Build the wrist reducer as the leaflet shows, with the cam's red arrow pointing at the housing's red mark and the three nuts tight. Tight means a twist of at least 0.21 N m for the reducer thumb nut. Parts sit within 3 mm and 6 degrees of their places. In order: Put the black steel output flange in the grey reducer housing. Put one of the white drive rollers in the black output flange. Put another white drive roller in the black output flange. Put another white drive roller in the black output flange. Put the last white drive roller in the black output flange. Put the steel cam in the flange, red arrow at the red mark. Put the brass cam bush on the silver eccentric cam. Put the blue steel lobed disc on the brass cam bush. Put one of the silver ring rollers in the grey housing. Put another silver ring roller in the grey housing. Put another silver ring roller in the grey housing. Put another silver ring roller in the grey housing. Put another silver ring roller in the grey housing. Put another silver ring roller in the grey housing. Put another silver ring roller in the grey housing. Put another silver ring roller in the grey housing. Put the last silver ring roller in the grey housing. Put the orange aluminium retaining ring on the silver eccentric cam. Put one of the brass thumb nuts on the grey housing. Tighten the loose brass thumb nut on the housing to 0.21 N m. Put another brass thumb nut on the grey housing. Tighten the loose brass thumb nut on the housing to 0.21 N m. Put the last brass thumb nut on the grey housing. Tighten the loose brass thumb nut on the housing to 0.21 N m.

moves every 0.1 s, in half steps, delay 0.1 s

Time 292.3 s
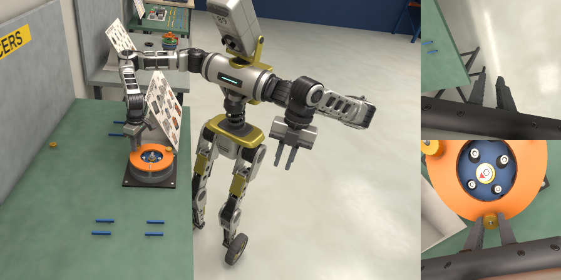C534 R447684490500600500462500407025e424617557 L567620403496599489593500464020e627593443

R500500500500604500500
R499500499500604500500
R499500499500604500500
R499500499500606500500
R499500499500606500500e500500500
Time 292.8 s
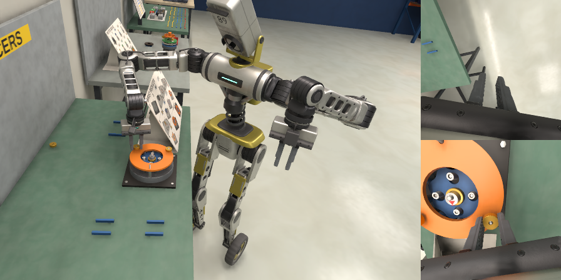C534 R447684490500600500402500478025e424618557 L567620403496599489593500464020e627593443

R499500499500604500500
R499500499500604500500
R499500499500604500500
R499500499500604500500
R499498499501604501500e500500497
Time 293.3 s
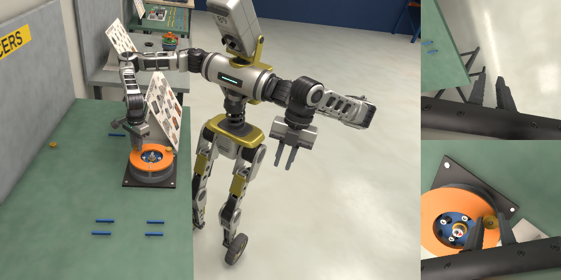C534 R447684490500600500427500568025e425619558 L567620403496599489593500464020e627593443

R499498499501604501500
R499498499500604500500
R497498500500604500500
R497498500501604501500
R497498500501598501500e500498497
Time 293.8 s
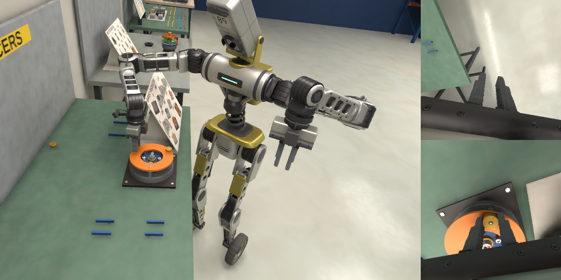C534 R447684489500600500514500599025e425620558 L567620403496599489593500464020e627593443

R497498500500562500500
hold
R497498500501504501500
hold
hold
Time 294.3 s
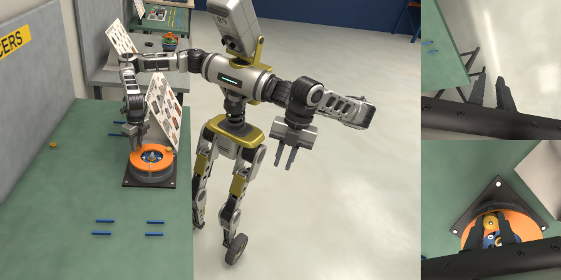C534 R447684489500600500550500587025e425620558 L567620403496599489593500464020e627593443

R497498500500492500510
R497498500500478500509
R500500500500444500500
R503500500500414500500
R503500500500398500500
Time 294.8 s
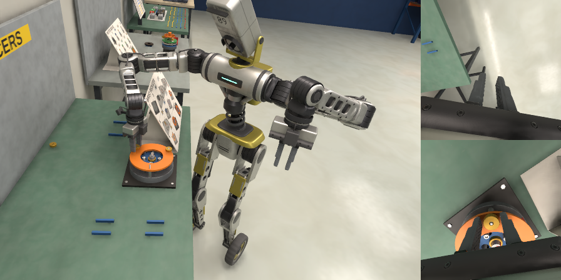C534 R446684489500600500523500597034e425620558 L567620403496599489593500464020e627593443

R500500500500396500500
R500500500500396500500e500490494
R500500500500396500500
R500500500500396500500
R500500500500396500500
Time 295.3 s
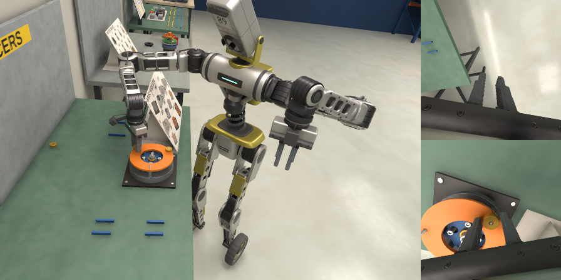C534 R447684489500600500433500575034e424618557 L567620403496599489593500464020e627593443

R500500500500396500500
R500500500500396500500
R500500500500396500500e499490501
R500500500500396500500
R500500500500396500500
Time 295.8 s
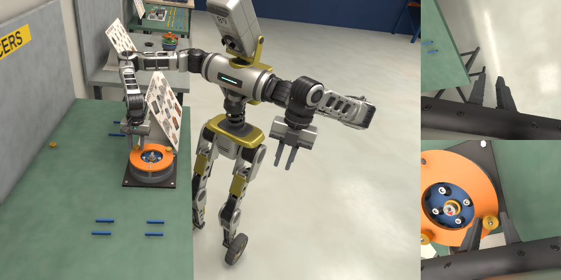C534 R447684489500600500401500488034e424618557 L567620403496599489593500464020e627593443

R500500500500396500500
R500500500499396499500
R499500501500396500500
R499500501500396500500
R500500500500396500500e500492497
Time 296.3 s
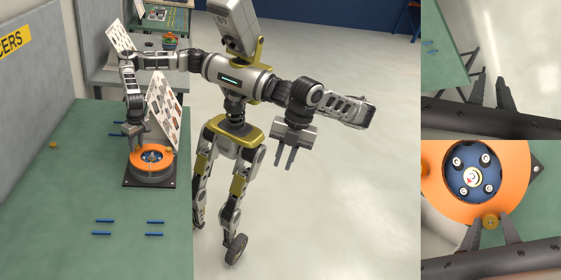C534 R446684490499600500454499411034e424617557 L567620403496599489593500464020e627593443

R500500500501396499500
R501500499500396500500
R500500500500396500500
R500500500500396500500
R500500500500396500500e500492497
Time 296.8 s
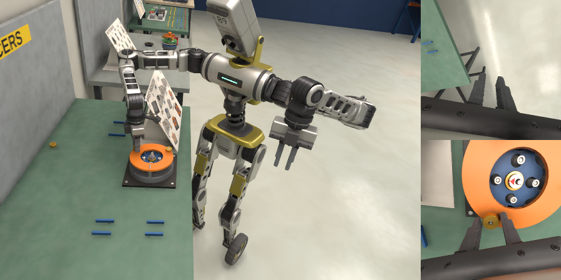C534 R447684489500600500547500412034e424616557 L567620403496599489593500464020e627593443

R500500500500402500500
R500500500500438500500
hold
hold
hold
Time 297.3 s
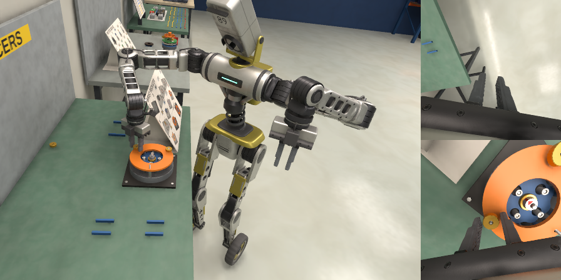C534 R447684489500600500587500451034e424615557 L567620403496599489593500464020e627593443

R500500500500508500481
R500500500500520500500
R500500500500554500500
R500500500500586500500
R500500500500602500500
